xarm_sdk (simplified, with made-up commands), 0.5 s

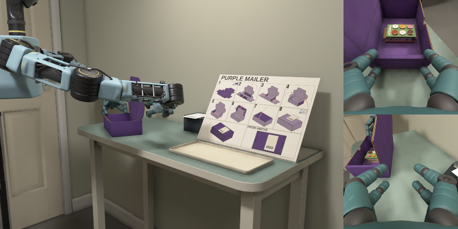R 580 -136 917, -7 91 -40, 100 7 0, 46, tips 19 -31 131, 19 31 131, -19 31 131, -19 -31 131. L 443 158 859, 6 -82 -57, -100 -7 -1, 80, tips 19 48 131, 19 -48 131, -19 -48 131, -19 48 131. Base. Camera 266 -1377 1126, 29 94 -17, 96 -29 0
right.set_servo_cartesian([580.1, -136.5, 917.0, -179.4, -66.4, 93.6])
right.set_gripper_position(350)
right.move_thumb(18.5, -31.1, 130.7)
right.move_index(18.6, 31.0, 131.0)
right.move_middle(-18.6, 30.8, 131.0)
right.move_ring(-18.6, -30.8, 130.9)
left.set_servo_cartesian([443.3, 157.5, 859.1, -179.5, -55.3, -86.4])
left.set_gripper_position(612)
left.move_thumb(19.2, 48.2, 131.2)
left.move_index(18.6, -48.4, 131.0)
left.move_middle(-18.6, -47.8, 131.1)
left.move_ring(-18.6, 47.5, 130.8)
base.move(0.0, 0.0, 0.0)

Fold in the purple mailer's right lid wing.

right.set_servo_cartesian([567.6, -111.2, 916.9, -179.5, -66.2, 93.5])
right.set_gripper_position(354)
right.move_thumb(18.5, -30.9, 130.8)
right.move_index(18.6, 31.7, 131.1)
right.move_middle(-18.6, 31.3, 131.1)
right.move_ring(-18.6, -31.2, 131.0)
left.set_servo_cartesian([443.1, 157.4, 852.7, -180.0, -54.9, -86.0])
left.set_gripper_position(608)
left.move_thumb(18.5, 48.4, 130.9)
left.move_index(18.6, -47.8, 130.7)
left.move_middle(-18.6, -47.7, 130.9)
left.move_ring(-18.6, 47.8, 130.8)
base.move(0.0, 0.2, 0.0)
